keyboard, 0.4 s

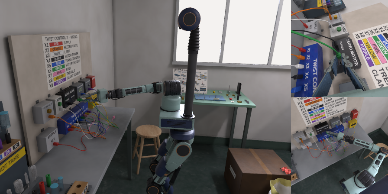R -437 483 1444, -84 0 -55, -1 -100 1, 15. Base. Camera 744, 1 30 95, 100 -2 0

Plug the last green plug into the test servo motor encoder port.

> a2 x15
